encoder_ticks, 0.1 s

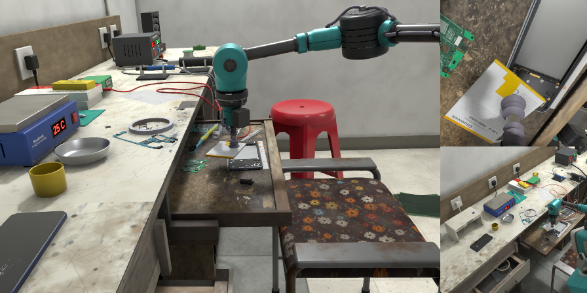R joints 124 56 -98 59 -86 81 54, 549 -385 47, 0 0 -100, -79 -61 0, 0. Torso joints 248. Camera 515 421 362, 8 -93 -36, -100 -6 -5
3456,2687,937,2716,1068,2974,2667,0,248

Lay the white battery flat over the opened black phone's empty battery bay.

3448,2719,943,2702,1068,2972,2519,0,248
